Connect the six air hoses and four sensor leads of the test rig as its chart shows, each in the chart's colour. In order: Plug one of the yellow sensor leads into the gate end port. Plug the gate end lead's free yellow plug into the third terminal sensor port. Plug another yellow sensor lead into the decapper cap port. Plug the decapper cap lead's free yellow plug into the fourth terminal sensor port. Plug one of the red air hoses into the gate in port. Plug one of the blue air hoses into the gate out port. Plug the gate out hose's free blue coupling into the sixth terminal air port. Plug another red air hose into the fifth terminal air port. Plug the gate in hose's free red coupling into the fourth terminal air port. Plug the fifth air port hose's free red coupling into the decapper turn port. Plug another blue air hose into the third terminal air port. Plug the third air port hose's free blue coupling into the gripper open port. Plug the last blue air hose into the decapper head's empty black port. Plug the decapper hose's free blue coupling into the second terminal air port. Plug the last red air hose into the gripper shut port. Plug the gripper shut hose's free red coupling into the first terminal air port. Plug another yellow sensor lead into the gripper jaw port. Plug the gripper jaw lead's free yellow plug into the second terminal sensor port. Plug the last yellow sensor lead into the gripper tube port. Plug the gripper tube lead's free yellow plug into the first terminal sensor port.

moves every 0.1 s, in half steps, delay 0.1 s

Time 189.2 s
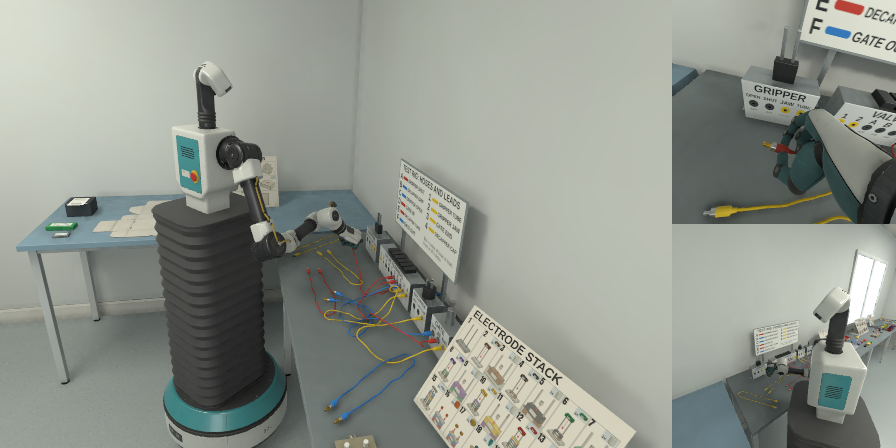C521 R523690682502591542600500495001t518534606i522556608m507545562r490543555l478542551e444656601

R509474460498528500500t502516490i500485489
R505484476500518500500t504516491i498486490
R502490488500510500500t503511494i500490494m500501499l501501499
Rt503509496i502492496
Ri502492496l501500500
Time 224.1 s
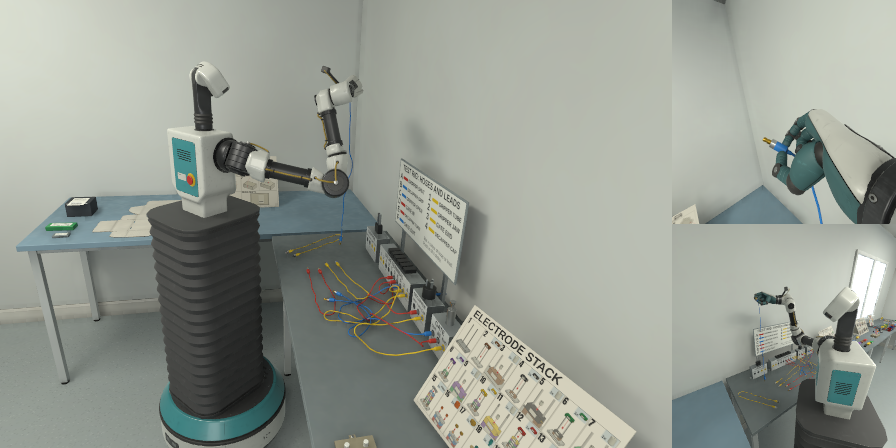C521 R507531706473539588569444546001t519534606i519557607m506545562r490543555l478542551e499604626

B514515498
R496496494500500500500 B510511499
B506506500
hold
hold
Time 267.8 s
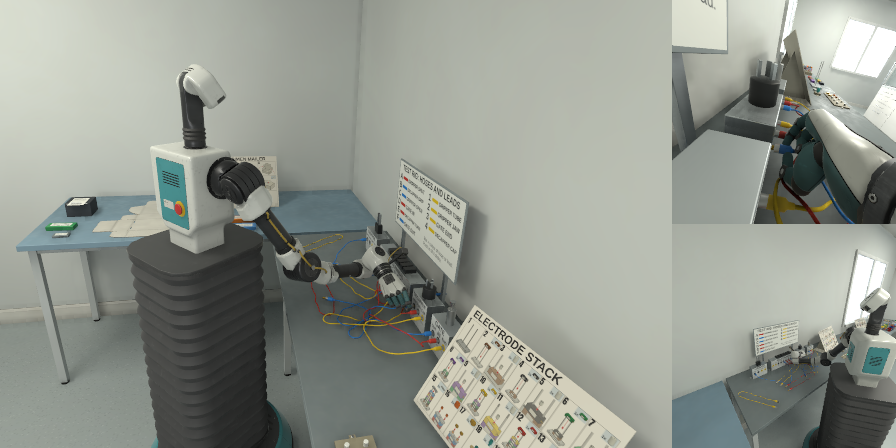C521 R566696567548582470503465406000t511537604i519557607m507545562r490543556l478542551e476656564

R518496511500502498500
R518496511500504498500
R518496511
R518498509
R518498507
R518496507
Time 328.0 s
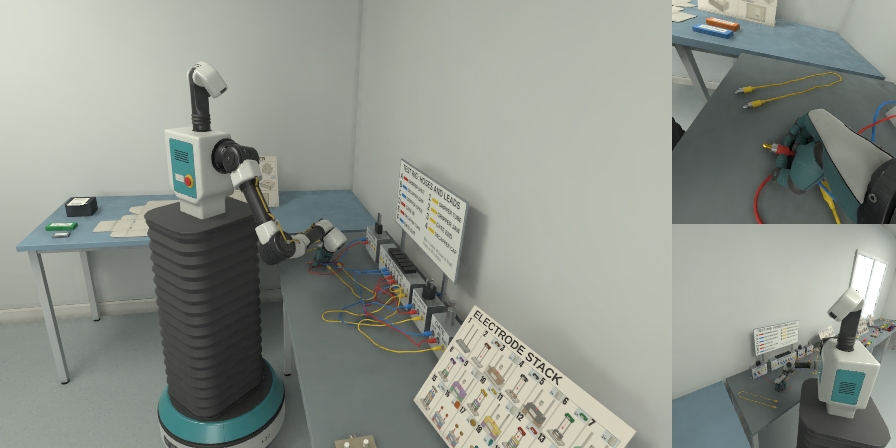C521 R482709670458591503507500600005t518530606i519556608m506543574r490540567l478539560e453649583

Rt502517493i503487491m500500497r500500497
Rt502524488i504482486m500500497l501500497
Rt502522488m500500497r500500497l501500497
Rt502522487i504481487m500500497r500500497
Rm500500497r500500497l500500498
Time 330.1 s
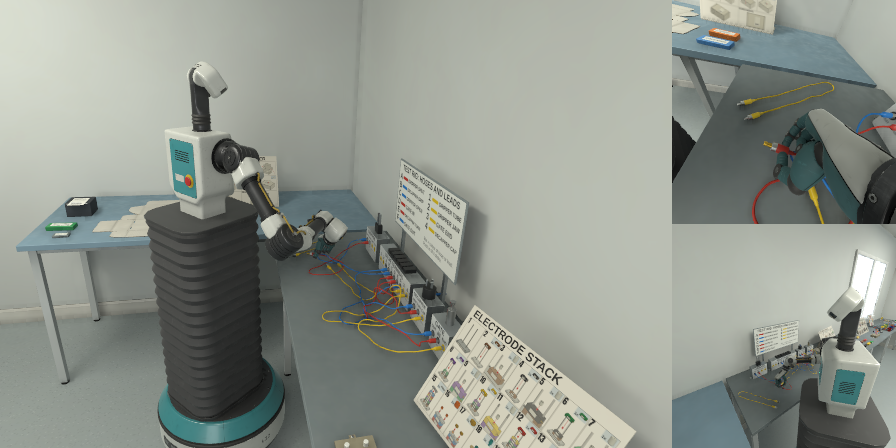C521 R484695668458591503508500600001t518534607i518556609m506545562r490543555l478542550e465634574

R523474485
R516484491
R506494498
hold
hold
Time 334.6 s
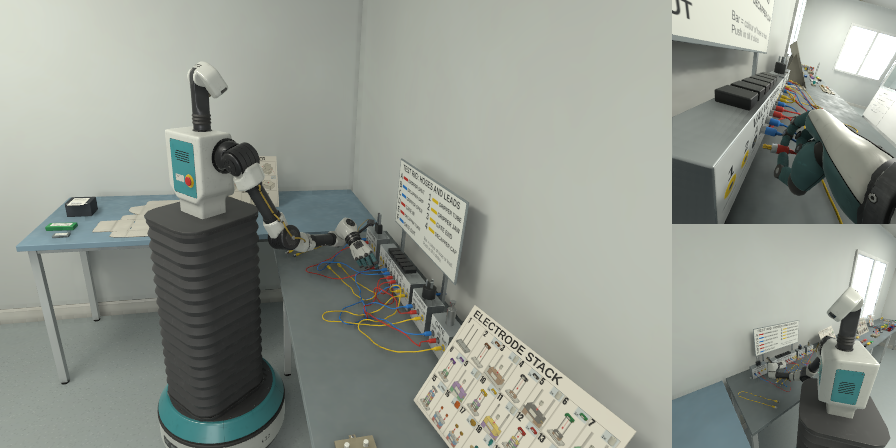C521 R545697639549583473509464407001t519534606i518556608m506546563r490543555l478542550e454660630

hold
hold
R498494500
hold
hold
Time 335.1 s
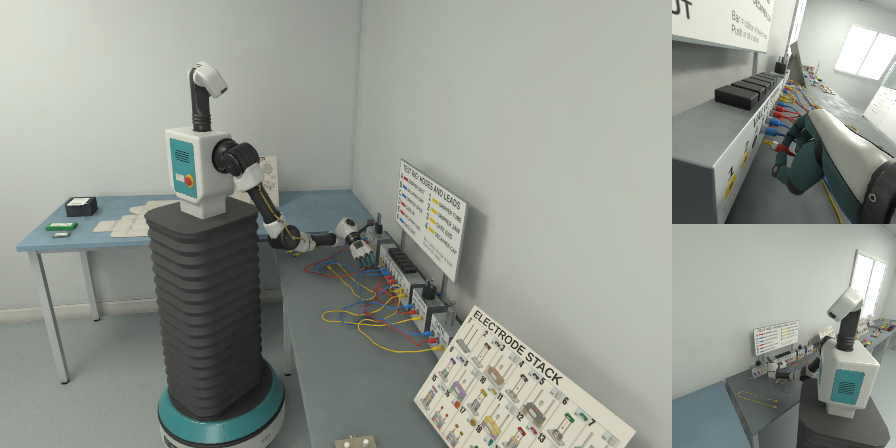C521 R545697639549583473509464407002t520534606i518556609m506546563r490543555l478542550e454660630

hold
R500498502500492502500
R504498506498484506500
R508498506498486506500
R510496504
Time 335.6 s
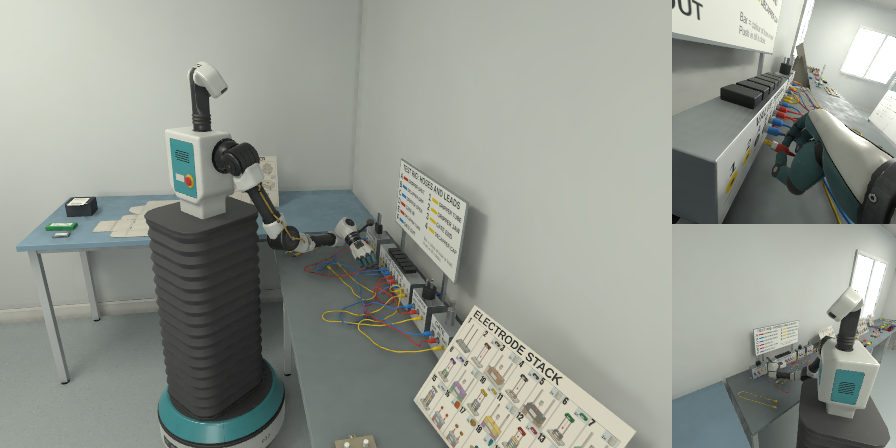C521 R546697640548584475516464408002t520534606i518556609m506546563r490543555l478542550e454660629

R510496502
R508496502
R508494504
R508490504
R510488504502506496500t500512494
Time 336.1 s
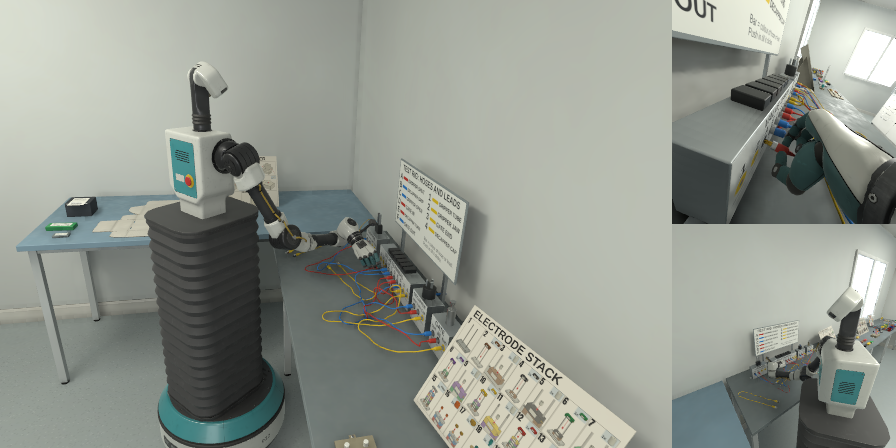C521 R548697641548584476517464408002t520534606i518556609m506546563r490543555l478542550e456659630

R512490506502514494500t500513493i503488492
R518490507502516492500t501515492i503485491
R520492509502516494500t503518491i504483489
R522494507502514494500t504520489i504482487
R522494509502512494500t505521487i505480485
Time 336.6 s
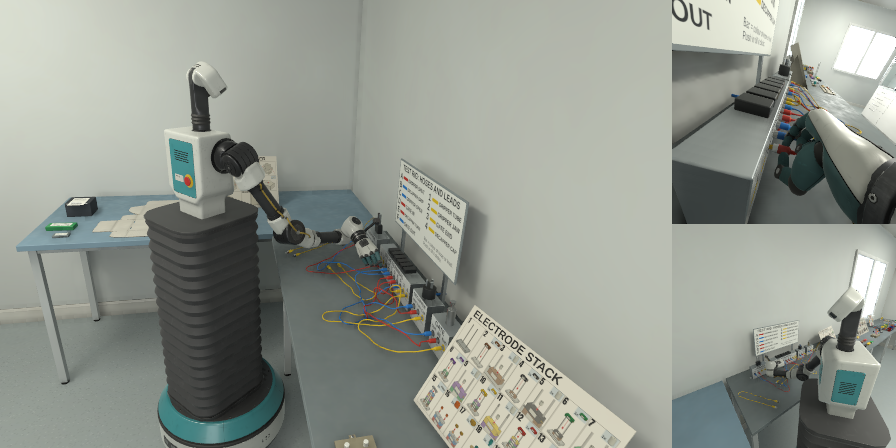C521 R551696641548582471503465407001t516534606i519556608m506546563r490543555l478542550e460655637

R518494507500508496500t506523485i505478484
hold
Rt505523485
R512496506
R512494504
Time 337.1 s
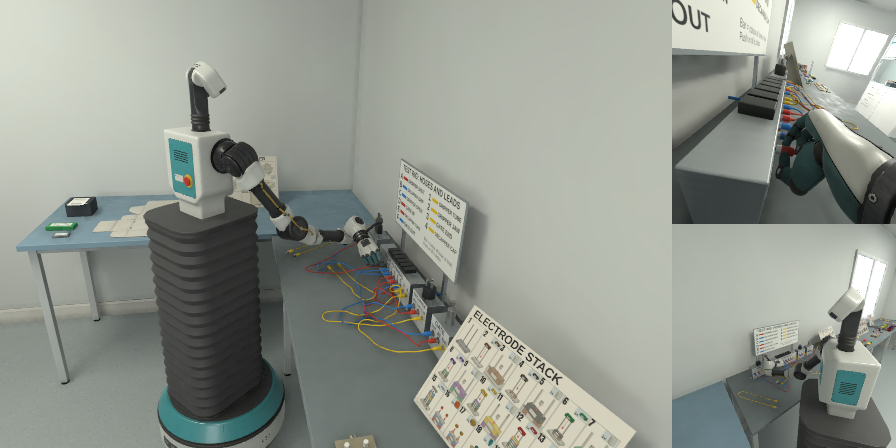C521 R552696642548582469501464407001t514535606i519556608m506546563r490543555l478542550e462654639

hold
hold
hold
R514496505500498500500
R518496505500496502500
R520496505
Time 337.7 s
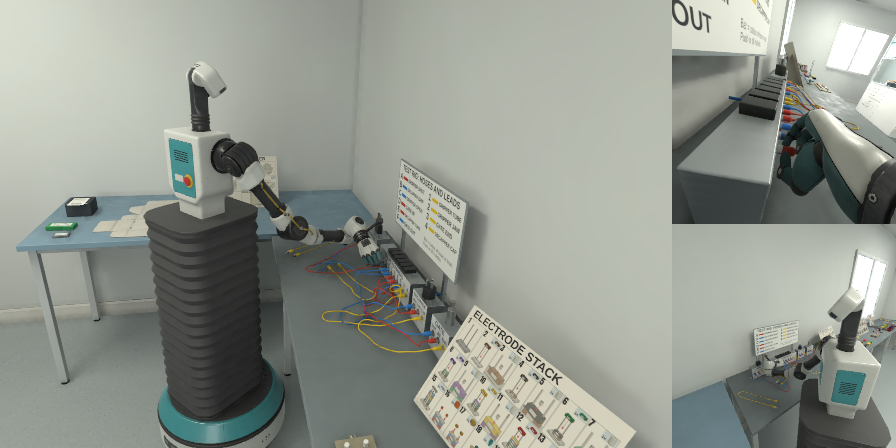C521 R552696642548582469502464407000t513536606i518556608m506546563r490543555l478542550e462654639

R518496503
hold
R516494503
hold
R514496505
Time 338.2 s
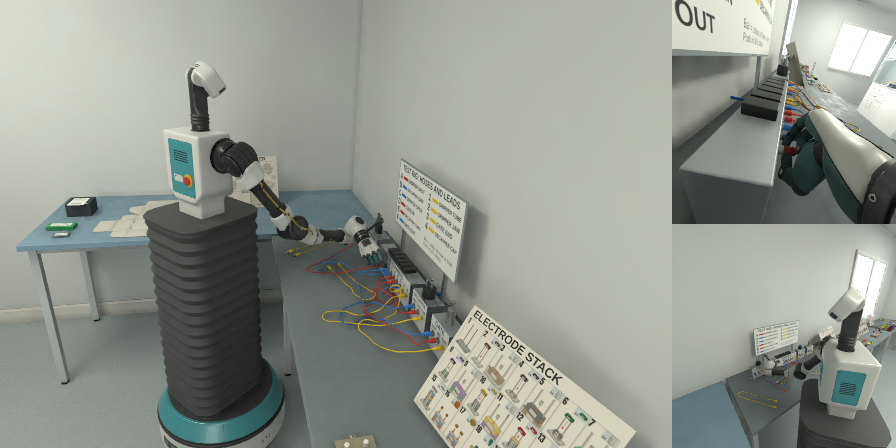C521 R553696642548582470502464407000t511536605i519556608m506546563r490543555l478542550e462653639

R514496505
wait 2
R504496502t505512494i503487493
R496496500500500500500t500499500i500499500
R494498498t500498500i500502500
Rt500496500i500504500
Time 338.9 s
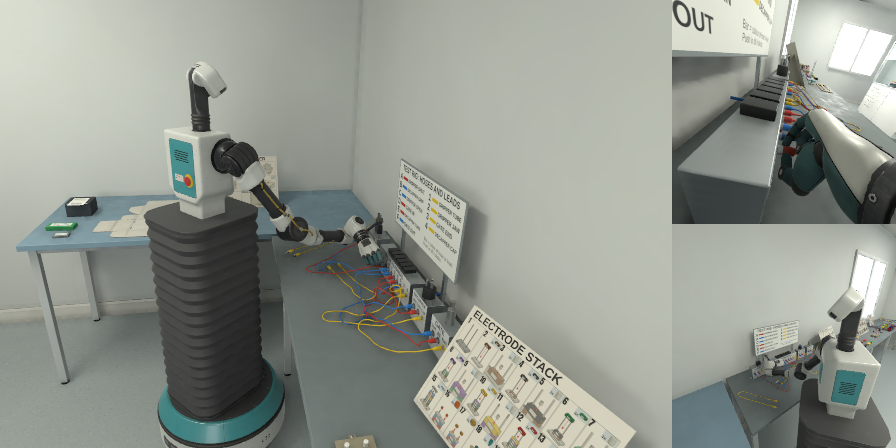C521 R553695641549582470502465407002t511534606i518558609m506546563r490543555l478542550e461654638

Rt502495501i500506499m500499503r500499502l500499501
R492496500t505495501i500506499m500499506r500498506l501498505
R482498497498492502500t505498500i499503499r500499504l500498504
R472500493498482506500t504501500m500500506r500497504l501498506
R470502491498478508500i500499500m500500505r500499505
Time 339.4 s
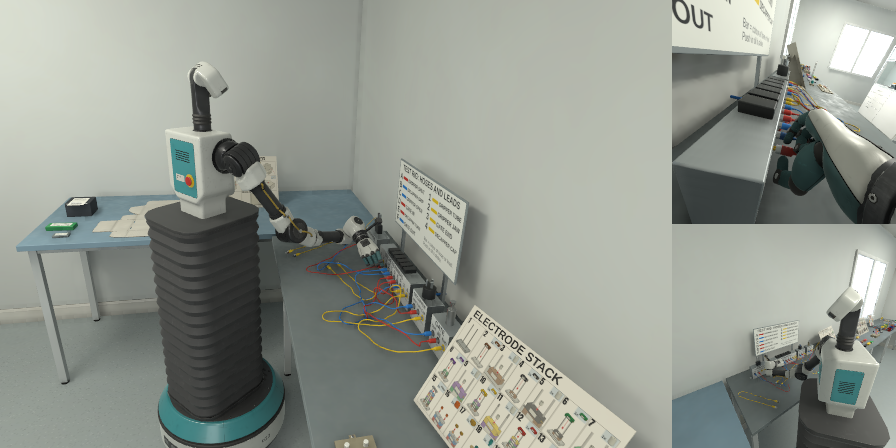C521 R550696641548583472508464407010t516529606i518564608m506544569r490541560l478540555e458657635

R472500493500482506500t501502500i500499500m500499505l501499504
R480498495500488504500m500500502
R488498498m500500502r500500502
Rm500500501l500500501
R498498500500498500500
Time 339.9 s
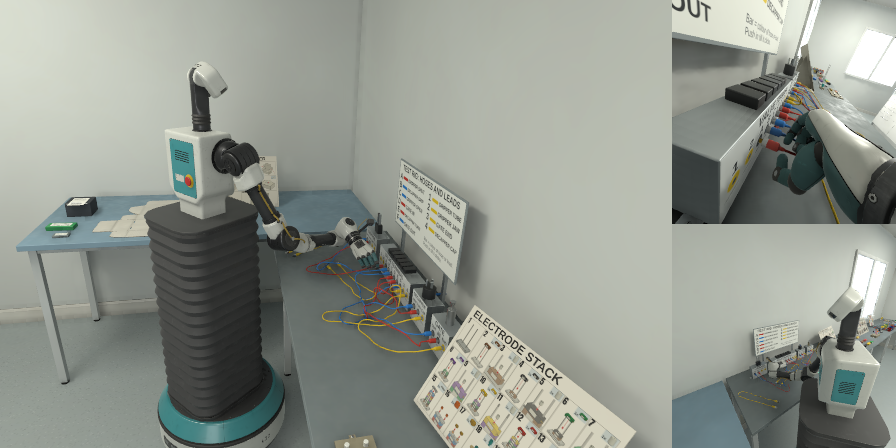C521 R546697640548585476518464408007t517532606i518563608m507544574r490540565l479539559e454660628

hold
hold
hold
Rt500504500i500495500
R500498500498502500500
Ri500495500
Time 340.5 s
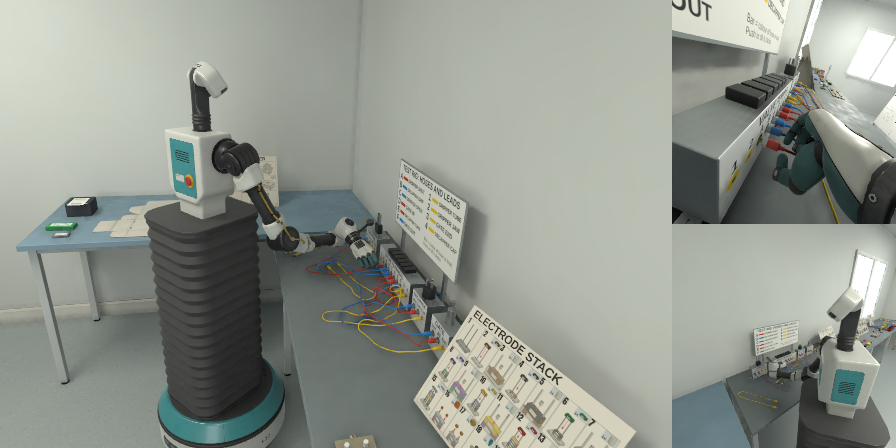C521 R546697640548585476518464408003t517534606i518560608m507544574r490540566l479539560e454660628

Rt500502500i500495500
Ri500495500
R498498500t500497500i500495500
Rt500498500i500497500
Rt501507496i501493495m500500499r500500499l500501499
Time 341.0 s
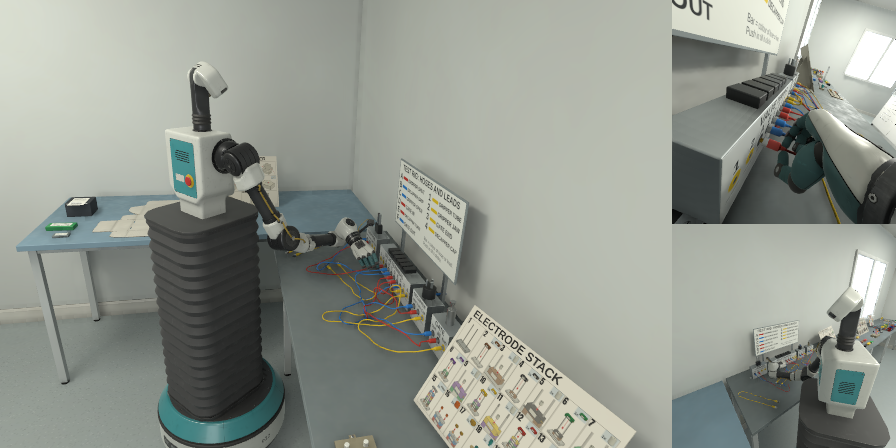C521 R546697640548584476518464409000t517535606i519554608m507544574r490540566l479539560e454660628

R502494502t502517491i503486490m500500497r500500497l501500497
R504490504t503522486i504481485
R508490506500502498500t503520488i504482487m500500497r500500497l501500497
R514492509500504498500m500500497r500500497l501500497
R518494513502506496500m500500497
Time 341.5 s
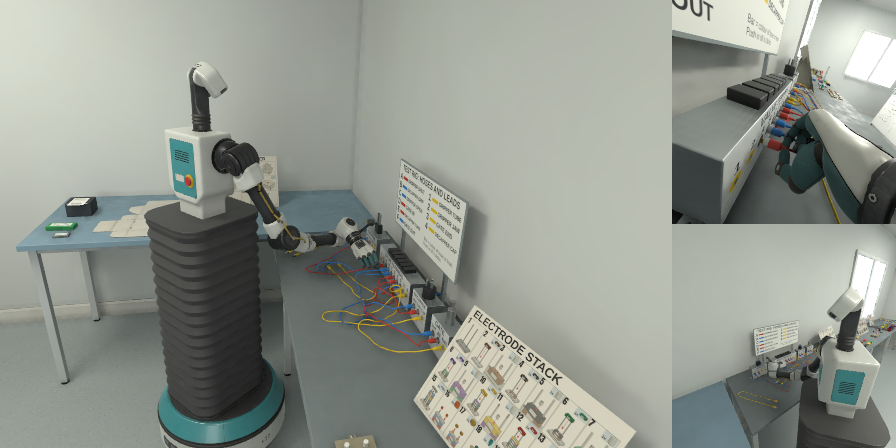C521 R547697640548584475517463408000t517539604i519552606m507544571r490540562l479539556e455659630

R523494515502506496500m500500497r500500497l500500498
R525494515502504496500m500500497r500500497l500500498
R527494515t504517490m500500497
Rm500500497r500501498l500501498
R526494511m500500497
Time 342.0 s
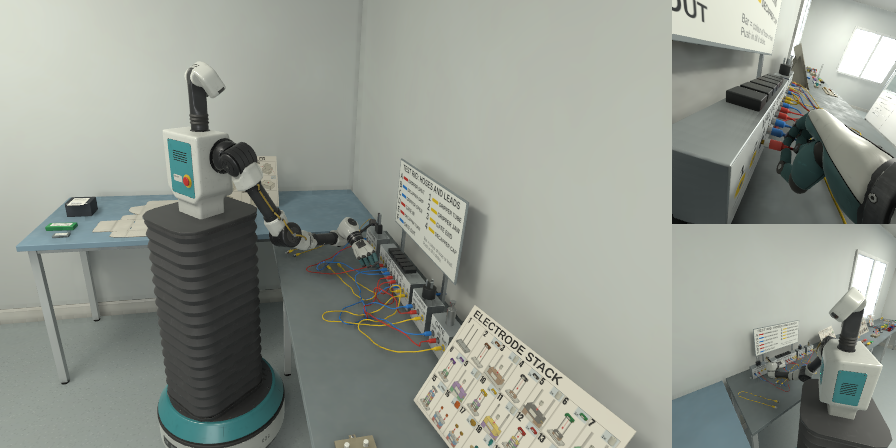C521 R547697640548583473511463408000t516541603i519553606m507544566r491540558l479539553e457658633

R526494513
Rm500501498r499501499l500501499
R525492515
hold
R502500504500500500500t504515492r500502499l500501499
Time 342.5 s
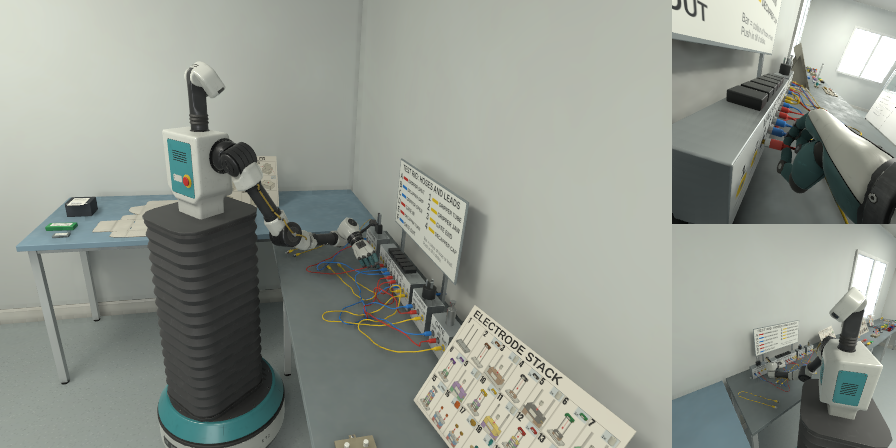C521 R547697640548583473511463408000t516542602i519553606m507545563r490541557l478541551e457658633

hold
R504500504
Rt504516490i504482488
Rt504517489i504482487
R504492504
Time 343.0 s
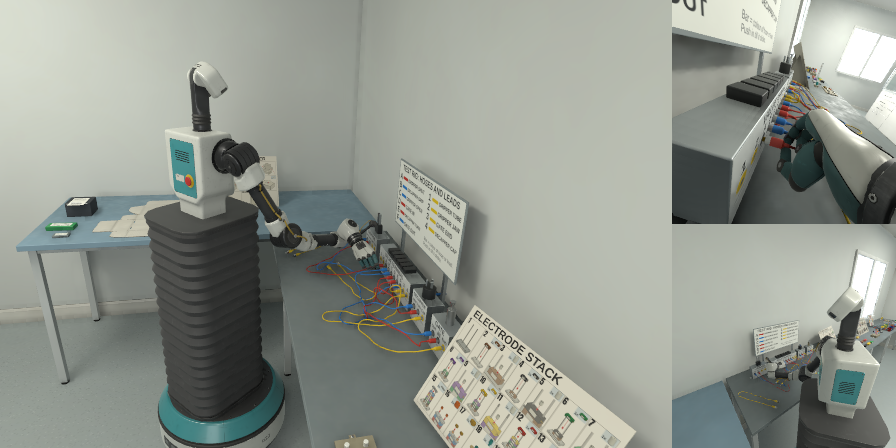C521 R547698640548583473511463408000t517542604i520550606m507545562r490543556l478542551e456659632

Rt504518488i504481486
R502494504
R498494502i504481485
R498494502t505519487
R498494502
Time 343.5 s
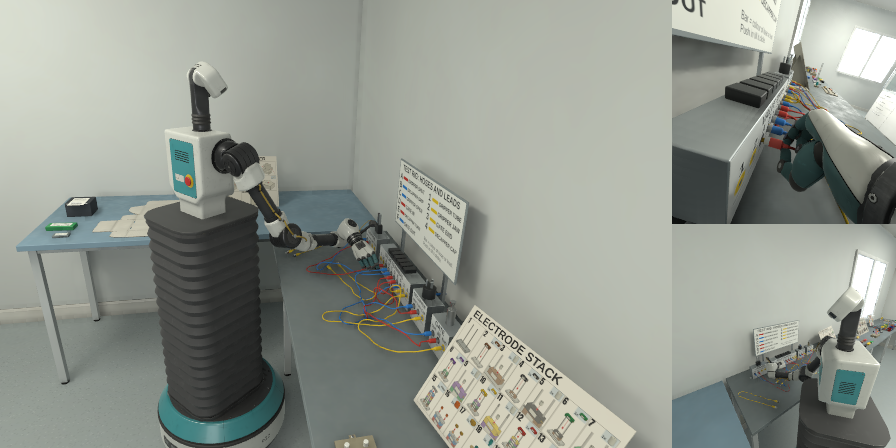C521 R547698640548583473511463408000t516542605i520549607m507545562r490543556l478542551e455659632

R496494502t504512493i503489491m500499503r500499502l500499501
Rt502498500i500503498m500499506r500498507l501498505
Rt501490502i498513501m500499506r500498506l501497506
R494494500t501490502i498514500m499500510l501499507
Ri498512501m499500509r500500502
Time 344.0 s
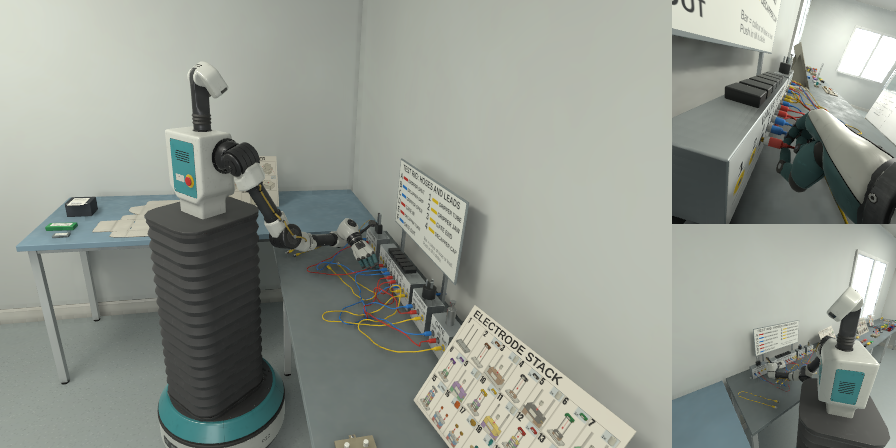C521 R547698640548583473511463408002t517535606i518560608m507544569r490541562l479539557e455659632

Ri499505500m499500506r500500502
R498494500500496502500i500500501m500500501r500500502
R498492500500492504500i500498500r500500502l500500501
R498490500500490504500r500500502
R496492500500492502500
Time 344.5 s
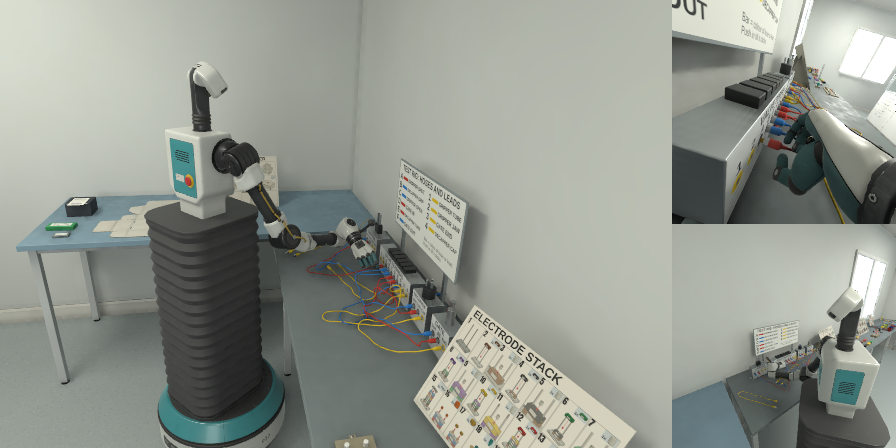C521 R546697640548584475516464408007t517532607i518563608m506543574r490541565l479539560e454660629

R496492500500494502500
hold
hold
hold
R498498498500500498500
R498500496t501504500i501495500
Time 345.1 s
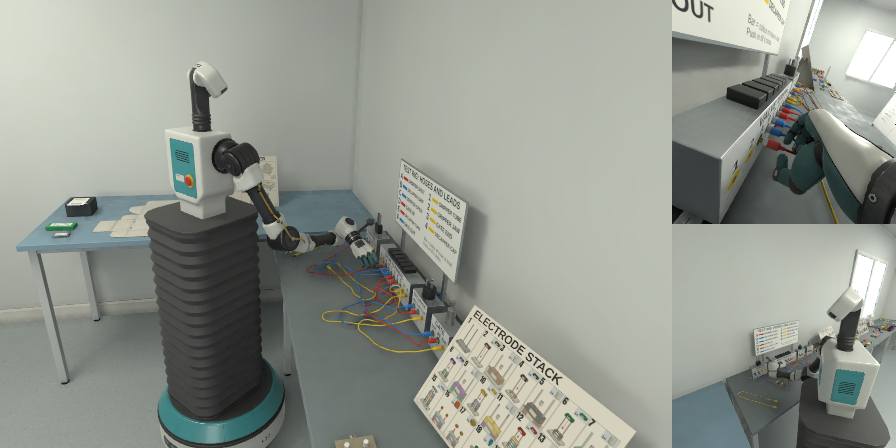C521 R546696640548585476518464409007t517532607i518563608m506543574r490541566l479539560e454660628

R498500496
Ri501495500
Rt500502500i500495500
Ri500495500
R498496500t500502500i501495500
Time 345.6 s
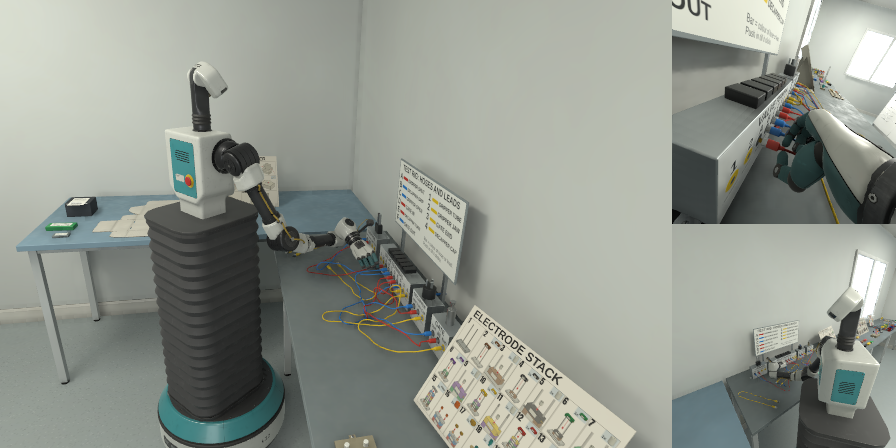C521 R546697640548584476518464409000t518536607i519557608m506543574r490541566l479539560e453660628

Rt500498499i500499499
Rt501507496i502491495m500500498r500500499l500500499
Rt502514491i503486490m500500497r500500497l500500497
Rt501510494i502490494m500500497l501500497
Rt501509495i501491495m500500497r500500497
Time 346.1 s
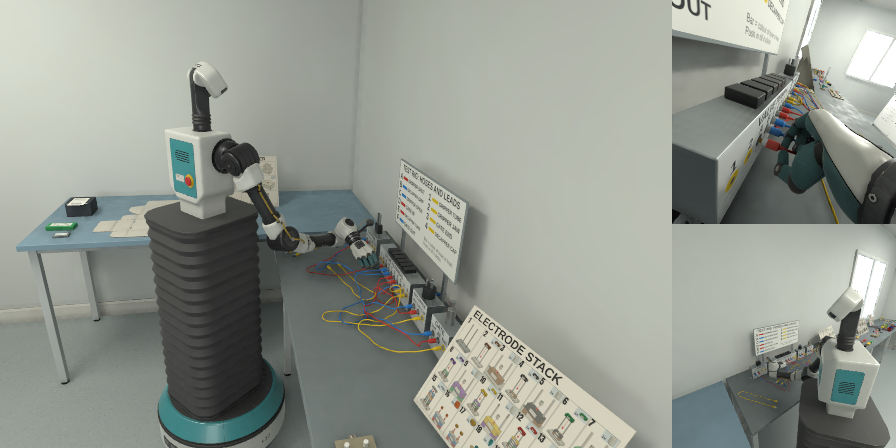C521 R546697640548584476518464409000t518537605i519552607m506543572r490541564l478539558e453660628

Rm500500497r500500497l501501498
Rm500500497l500500498
Rm500500497r500500497l500500498
Rm500500497r500500497l500500498
Rm500500497l500501498
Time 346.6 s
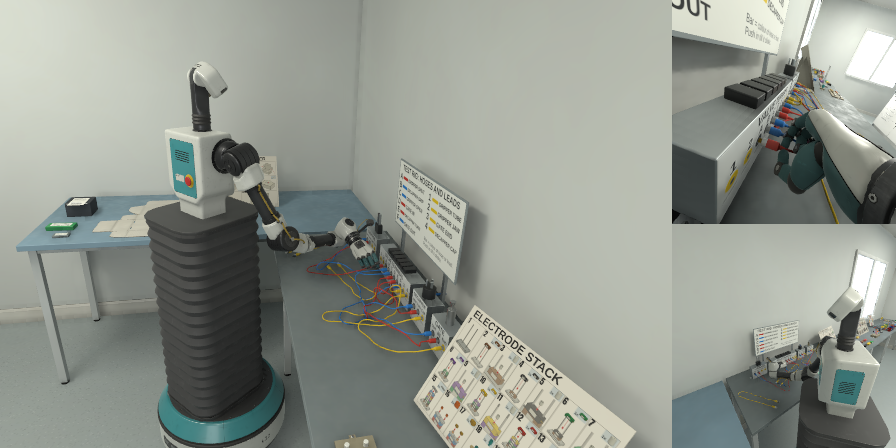C521 R546697640548584476518464409000t518537605i520553607m506544568r490541560l479540555e453660628

Rm500500497r500501497l500501498
R502496502m500500497l500501498
R504494504m500501498
R510494508502502498500r499501499l500501499
R514494511502504498500t501512494i501489493m500501499l500501499
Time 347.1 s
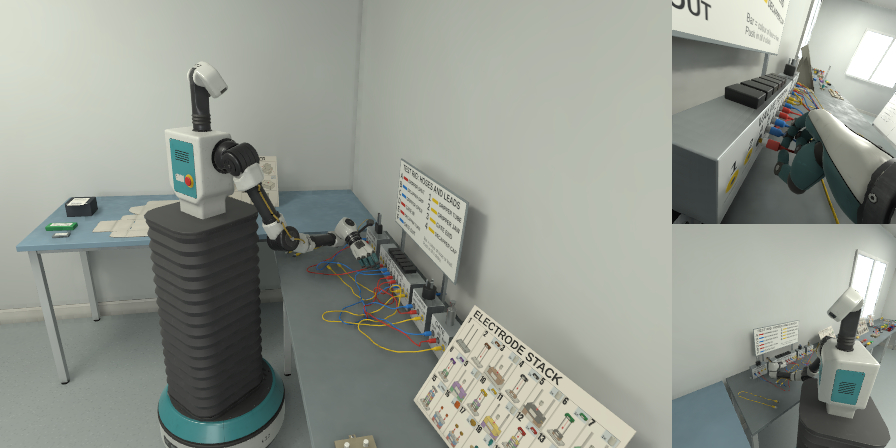C521 R546697640548584476518464409000t518537605i520553607m506544563r491541557l478541552e454660628

R518496513502506496500t502514493i502487492r499501499
R522496513500506496500t502515492i502485490r500501499
R525496515500504496500t503517490i503483489
R525496515502504498500t503518489i504482488
R524494513t504518489i504481487
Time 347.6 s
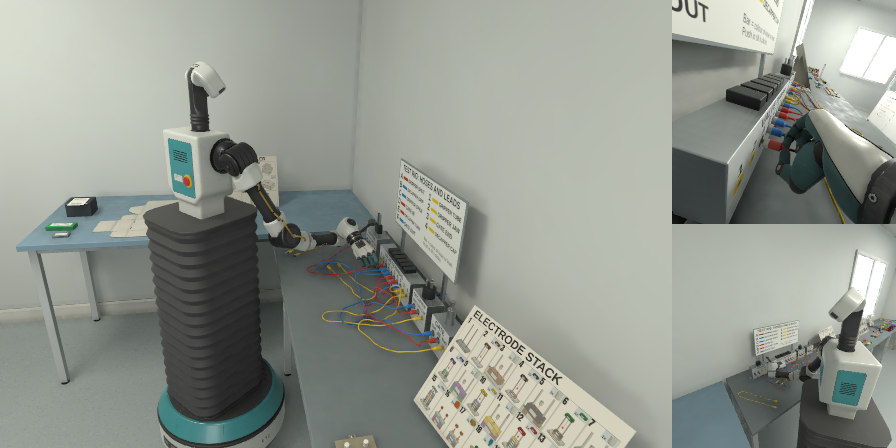C521 R547697641548583474512464408000t517539604i519553606m506545563r490543556l478542551e456658632

R524494509
R524492509
hold
R514490511500498500500
hold
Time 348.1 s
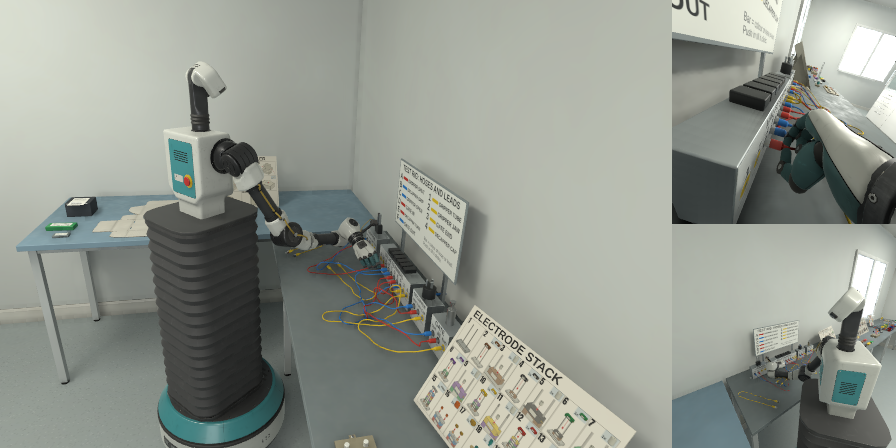C521 R548697641548584474511464407000t516540603i519553607m506545563r490543556l478542551e457658633

hold
R508490508500494502500
R504488504500490502500
R496490500498490504500
R492490498498492502500t504517490
Rt503511494i503487491m500500502r500499502l500499501
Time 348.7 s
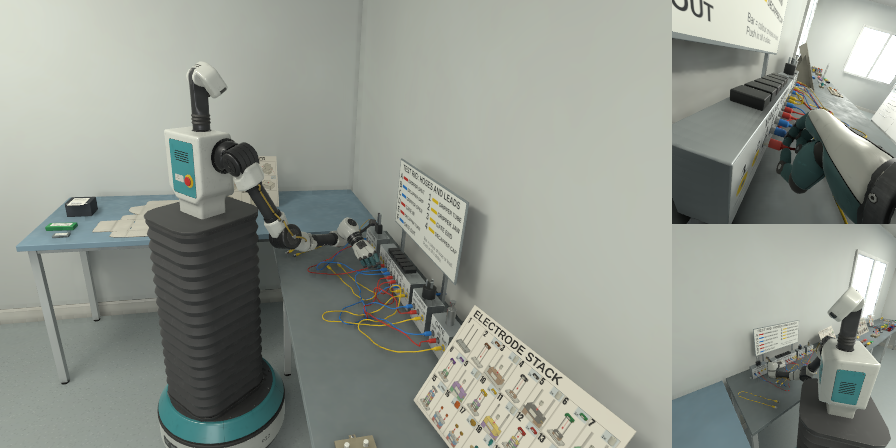C521 R548697640548584476517464408000t516540603i519553607m506545563r490543556l478542551e455659629

R498492502t502500500i500499497m500499507r500499504l501498505
R500492502t502492503i499509500r500498508l501497506
Rt502491503i499510500m500499509r500499505l501498507
Rt501491502i499509500l500499504
R498496500t500496501i499504501r500500502
